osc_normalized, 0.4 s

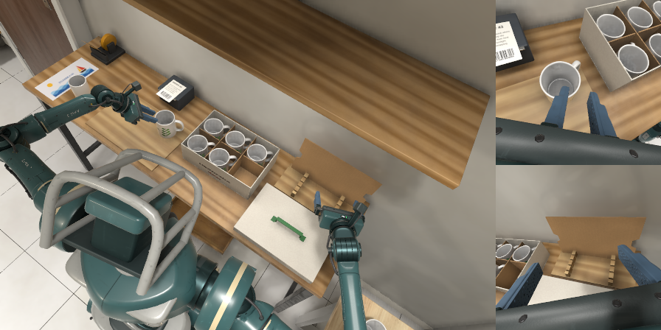R 455 -376 298, 85 22 -47, 25 -97 0, 110. L 514 353 165, 50 -45 -74, -68 -74 0, 28. Base. Camera -58 -225 1149, 49 14 -86, 45 -89 11

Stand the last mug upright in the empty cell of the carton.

[0.000, 0.000, 0.000, 0.000, 0.000, 0.000, -1.00, 0.133, -0.152, -0.298, -0.012, -0.007, 0.178, 0.49, 0.000, 0.000, 0.000]
